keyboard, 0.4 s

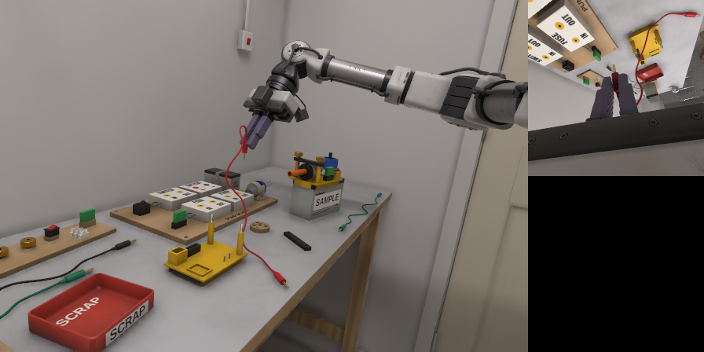R -21 102 731, -40 81 -42, 71 -1 -70, 10. Base. Camera 1079, 2 23 97, 100 -10 0

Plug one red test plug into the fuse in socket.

> a72 f58 w22 x10
